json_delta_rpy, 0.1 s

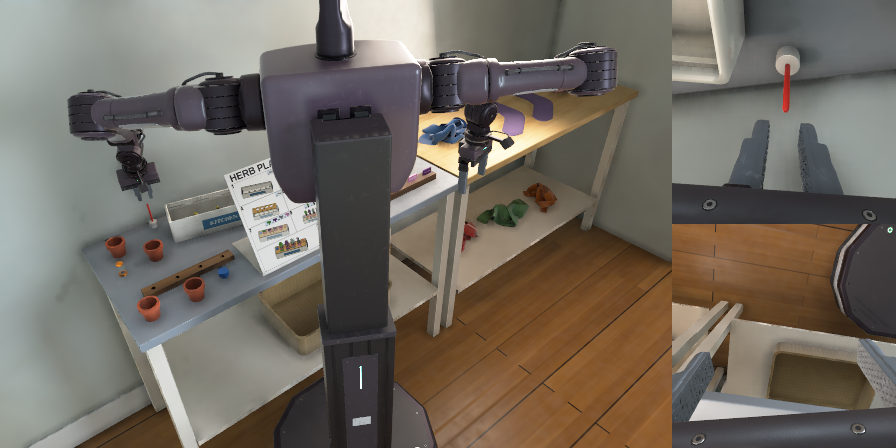R 278 -400 198, 0 0 -100, -70 72 0, 110. L 508 561 121, 36 10 -93, -27 96 0, 22. Base. Camera -922 118 985, 80 -8 -59, -13 -99 -4

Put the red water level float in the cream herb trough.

{"left": {"position": {"x": 0.9, "y": -0.1, "z": -7.3}}}
